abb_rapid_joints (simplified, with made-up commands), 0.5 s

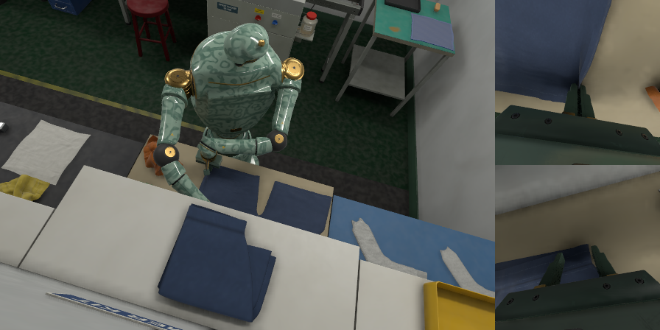R joints 97 21 -116 59 -148 63 -105, 748 -272 28, 62 -34 -70, -47 -88 0, 52. L joints 80 -17 -92 83 106 -112 108, 332 -168 15, 0 0 -100, -49 -87 0, 3. Torso joints 254. Base. Camera 911 -245 1198, -42 20 -89, 24 97 10
T_ROB_R: MoveAbsJ [96.8,21.3,-116.3,58.7,-147.7,63.3,-104.8], v10, fine, tool0;
T_ROB_R: g_MoveTo 51.7;
T_ROB_L: MoveAbsJ [79.6,-17.3,-92.2,83.2,105.6,-111.9,107.8], v10, fine, tool0;
T_ROB_L: g_MoveTo 3.3;
Set_torso [254.4];
Set_base [0.0,0.0,0.0];

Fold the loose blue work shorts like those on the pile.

T_ROB_R: MoveAbsJ [96.1,21.1,-116.3,58.1,-147.9,62.8,-104.3], v20, fine, tool0;
T_ROB_L: MoveAbsJ [79.4,-17.2,-92.4,83.1,105.4,-111.9,107.7], v10, fine, tool0;
T_ROB_L: g_MoveTo 4.8;
Set_base [0.0,-0.1,0.0];
